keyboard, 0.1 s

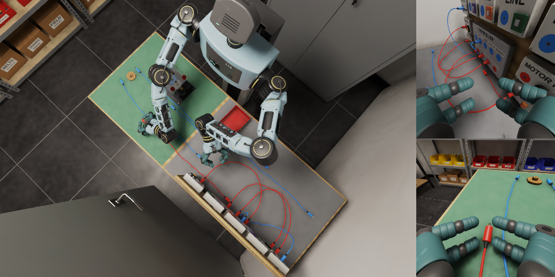R -367 1334 297, -76 47 45, 51 0 86, 17, tips 19 -17 109, 19 17 109, -19 17 109, -19 -17 108. L 44 1170 45, 27 47 -84, -95 0 -30, 33, tips 19 24 109, 19 -24 109, -19 -24 109, -19 24 110. Base. Camera 2213, 0 99 15, 100 0 0

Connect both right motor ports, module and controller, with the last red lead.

R> f2 w1 x1
